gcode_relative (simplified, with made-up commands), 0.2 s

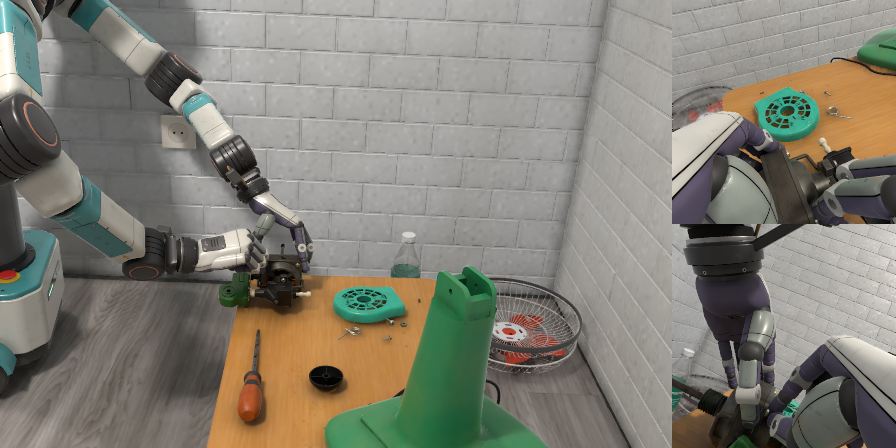R 560 -324 339, 67 24 -70, 74 -13 66, 0, tips 15 42 121, 20 51 119, 7 33 75, -8 29 69, -17 31 61. L 596 -305 331, -14 -45 -88, -98 16 7, 73, tips 13 -7 123, 21 -97 121, 4 -94 124, -12 -94 120, -28 -91 104. Camera 435 -1469 951, 20 89 -41, 98 -20 4

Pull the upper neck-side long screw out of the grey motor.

T1 G91 G1 X-0.3 Y-1.3 Z0.4 A0.2 B1.9 C0.5 S0.1
T1 M100 (thumb) -1.2 -9.5 4.0
T1 M100 (index) -3.2 20.8 6.3
T1 M100 (middle) 0.0 2.6 10.6
T1 M100 (ring) -0.5 1.5 10.5
T1 M100 (little) -1.4 1.4 8.8
T2 G91 G1 X0.2 Y0.8 Z-1.6 A0.0 B0.0 C0.0 S58.2
